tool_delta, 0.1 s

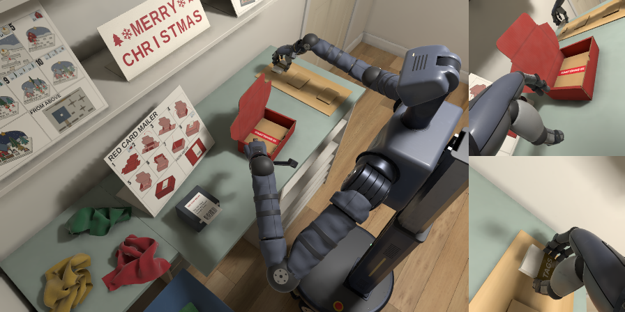R 225 1092 1394, -8 99 7, -77 -11 62, 45, tips 16 15 124, 21 75 125, 4 76 126, -13 76 122, -28 71 109. L 87 1020 766, -2 97 26, 7 26 -96, 72, tips 15 -4 125, 24 -91 125, 7 -91 125, -10 -40 66, -21 -39 60. Base. Camera 2033, 0 79 61, 100 0 0

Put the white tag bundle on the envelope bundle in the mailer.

R535458488500501496485t500518497i500489498m500494499r500497500l500500500 L500500500500500500501t500500500i500500500m500500500r500500500l500500500
